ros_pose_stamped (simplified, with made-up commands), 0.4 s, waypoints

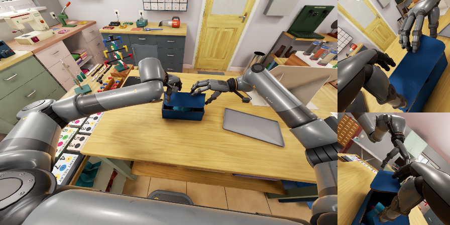R 572 -106 165, -3 59 -80, -3 80 60, 89, tips 17 -6 124, 28 99 125, 6 100 125, -17 99 121. L 557 35 189, 11 -5 -99, -90 41 -12, 81, tips 17 2 124, 28 -96 124, 6 -96 125, -17 -96 121. Base. Head 7 50. Camera 126 8 563, 63 7 -77, 11 -99 0
right_pose: {position: {x: 0.5716, y: -0.1058, z: 0.1651}, orientation: {x: 0.017, y: -0.949, z: -0.313, w: 0.009}}
right_gripper: {position: 0.0886}
right_thumb: {thumb_x: 0.0170, thumb_y: -0.0057, thumb_z: 0.1238}
right_index: {index_x: 0.0284, index_y: 0.0990, index_z: 0.1250}
right_middle: {middle_x: 0.0056, middle_y: 0.0998, middle_z: 0.1248}
right_ring: {ring_x: -0.0173, ring_y: 0.0989, ring_z: 0.1211}
left_pose: {position: {x: 0.5574, y: 0.0353, z: 0.1886}, orientation: {x: -0.539, y: 0.840, z: -0.051, w: 0.035}}
left_gripper: {position: 0.0812}
left_thumb: {thumb_x: 0.0166, thumb_y: 0.0018, thumb_z: 0.1238}
left_index: {index_x: 0.0281, index_y: -0.0956, index_z: 0.1243}
left_middle: {middle_x: 0.0056, middle_y: -0.0961, middle_z: 0.1245}
left_ring: {ring_x: -0.0169, ring_y: -0.0955, ring_z: 0.1211}
base: {forward: 0.0000, left: 0.0000, turn_left: 0.000}
head: {pan: 0.114, tilt: 0.877}

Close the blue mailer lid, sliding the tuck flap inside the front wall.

right_pose: {position: {x: 0.5716, y: -0.1054, z: 0.1645}, orientation: {x: 0.017, y: -0.950, z: -0.312, w: 0.009}}
right_gripper: {position: 0.0876}
right_thumb: {thumb_x: 0.0172, thumb_y: -0.0057, thumb_z: 0.1238}
right_index: {index_x: 0.0284, index_y: 0.0989, index_z: 0.1250}
right_middle: {middle_x: 0.0056, middle_y: 0.0984, middle_z: 0.1251}
right_ring: {ring_x: -0.0171, ring_y: 0.0983, ring_z: 0.1211}
left_pose: {position: {x: 0.5639, y: 0.0180, z: 0.1761}, orientation: {x: -0.652, y: 0.758, z: -0.014, w: 0.016}}
left_thumb: {thumb_x: 0.0168, thumb_y: 0.0024, thumb_z: 0.1238}
left_index: {index_x: 0.0277, index_y: -0.0954, index_z: 0.1248}
left_middle: {middle_x: 0.0056, middle_y: -0.0966, middle_z: 0.1248}
left_ring: {ring_x: -0.0171, ring_y: -0.0957, ring_z: 0.1211}
